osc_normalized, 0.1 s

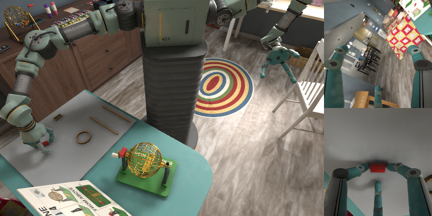R 403 -639 827, 0 -1 -100, 3 100 -1, 51, tips 0 -34 147, 29 17 146, -29 17 146. L 322 441 1102, 97 -24 -7, -25 -88 -41, 142, tips 0 82 147, 71 -41 147, -71 -41 147. Base. Camera 912 -166 1591, -66 9 -74, 12 99 1

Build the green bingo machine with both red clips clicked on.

[0.000, 0.000, 0.000, 0.000, 0.000, 0.000, 0.32, 0.000, 0.029, 0.003, -0.017, -0.010, 0.000, 0.019, -0.010, 0.000, 0.000, 0.000, 0.000, 0.000, 0.000, 0.000, -1.00, 0.000, 0.000, 0.000, 0.000, 0.000, 0.000, 0.000, 0.000, 0.000, 0.000, 0.000, 0.000]
